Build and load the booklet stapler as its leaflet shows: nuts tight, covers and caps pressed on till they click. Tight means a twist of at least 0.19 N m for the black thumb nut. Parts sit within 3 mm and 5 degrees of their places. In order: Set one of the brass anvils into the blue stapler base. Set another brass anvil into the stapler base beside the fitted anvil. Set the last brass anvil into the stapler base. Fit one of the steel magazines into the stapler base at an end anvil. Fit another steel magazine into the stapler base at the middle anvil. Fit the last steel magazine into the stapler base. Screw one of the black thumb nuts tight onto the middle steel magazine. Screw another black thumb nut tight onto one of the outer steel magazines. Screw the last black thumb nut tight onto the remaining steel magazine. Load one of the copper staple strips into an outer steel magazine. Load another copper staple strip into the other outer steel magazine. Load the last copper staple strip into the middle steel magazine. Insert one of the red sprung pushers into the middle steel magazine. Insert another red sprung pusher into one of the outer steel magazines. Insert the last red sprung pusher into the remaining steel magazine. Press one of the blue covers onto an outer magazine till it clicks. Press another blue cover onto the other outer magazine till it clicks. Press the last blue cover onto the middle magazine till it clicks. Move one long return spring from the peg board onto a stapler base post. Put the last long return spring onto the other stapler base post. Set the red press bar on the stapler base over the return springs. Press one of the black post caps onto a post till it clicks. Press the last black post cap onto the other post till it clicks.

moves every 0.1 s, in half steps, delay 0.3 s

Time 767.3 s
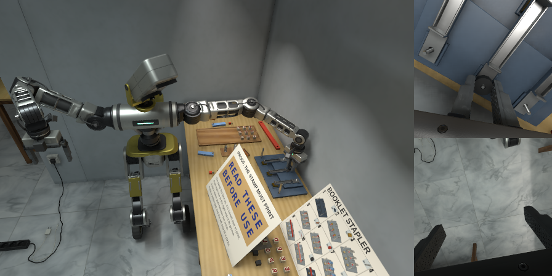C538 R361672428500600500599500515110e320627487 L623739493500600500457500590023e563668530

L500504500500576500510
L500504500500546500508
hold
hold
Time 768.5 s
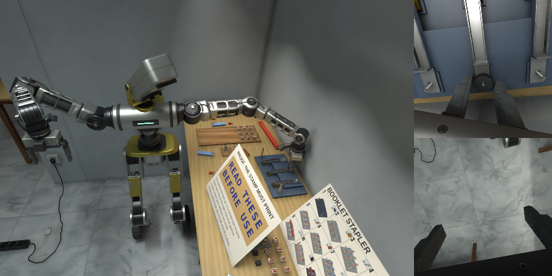C538 R361672428500600500599500515110e320627487 L623737492500600500509500600031e563667530

L500518500500426500493
L500510500500456500500
hold
L500502500500498500493
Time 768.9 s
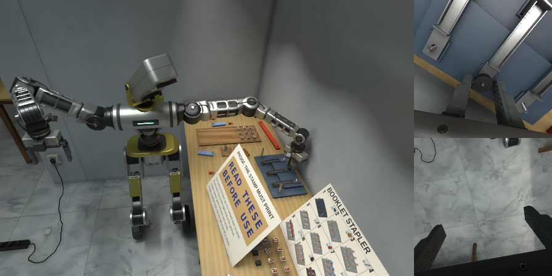C538 R361672428500600500599500515110e320627487 L622738493500600500440500580031e563667530

hold
hold
L500502500500506500500
L500502500500532500500
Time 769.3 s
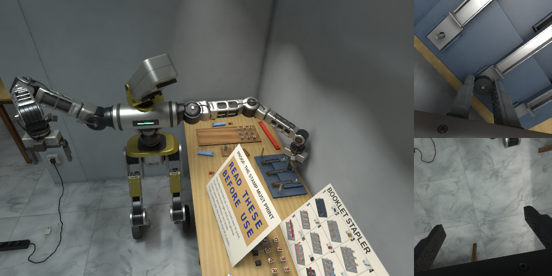C538 R361672428500600500599500515110e320627487 L623739493500600500426500567025e563667529

L500502500500562500500
L500502500500584500500
L500502500500596500500
L500502500500602500500
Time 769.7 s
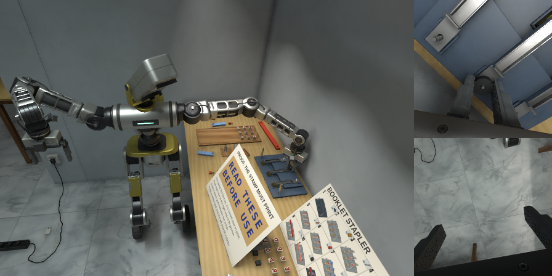C538 R361672428500600500599500515110e320627487 L623739493500600500433500574025e563667529

L500502500500600500500
L500502500500590500500
L500502500500574500500e501506501
L500502500500542500500
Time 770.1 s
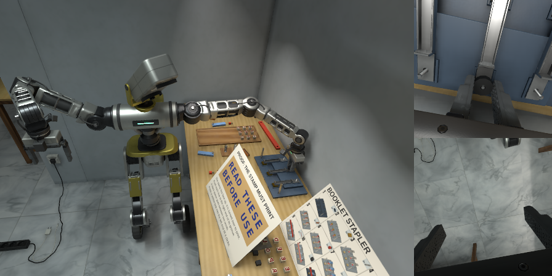C538 R361672428500600500599500515110e320627487 L623739493501600500495500600025e563667530

hold
L500502500500502500500
hold
hold
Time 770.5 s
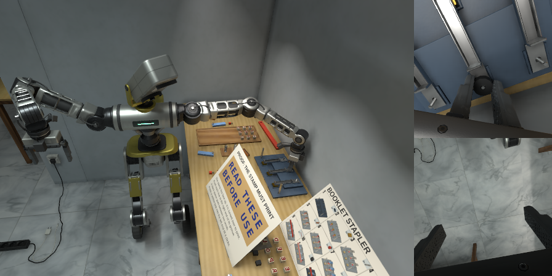C538 R361672428500600500599500515110e320627487 L623740493501600500547500589025e563668530

L500502500500500500510
L500502500500500500506
hold
hold
L500498500500494500500
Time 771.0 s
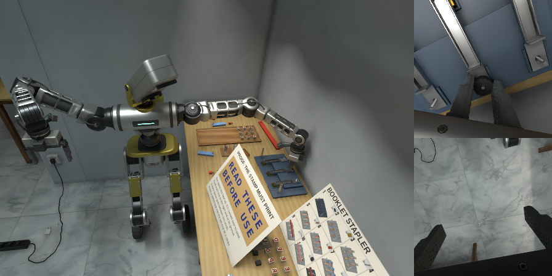C538 R361672428500600500599500515110e320627487 L623740493500600500548500588035e563668530

L500492500500468500500
L500486500500440500500
L500484500500418500500
L500490500500404500500
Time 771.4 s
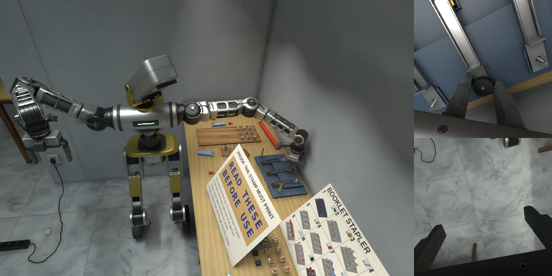C538 R361672428500600500599500515110e320627487 L622740493500600500546500589031e563668530

L500500500500400500500
L500508500500402500500
L500512500499412501500
L500516500499426501493
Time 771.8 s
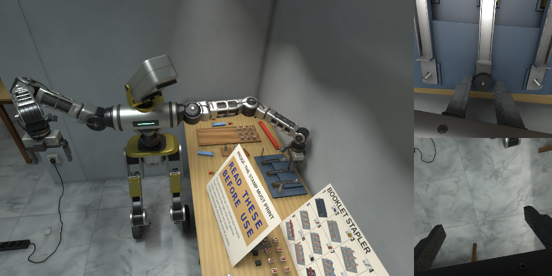C538 R361672428500600500599500515110e320627487 L623737493501600500489500599031e563667530

L500512500500456500500
L500504500500486500493
hold
L500502500500506500500
